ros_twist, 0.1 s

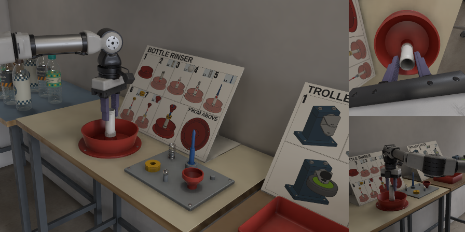R 636 395 900, 0 0 -100, -80 -60 0, 35. Base. Camera 372 -564 1287, 42 83 -36, 90 -43 5

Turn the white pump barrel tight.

twist: {linear: {x: 0.000, y: 0.000, z: 0.000}, angular: {x: 0.00, y: 0.00, z: 0.00}}
gripper: {position: 0.043}
cmd_vel: {linear: {x: 0.000, y: 0.000}, angular: {z: 0.00}}
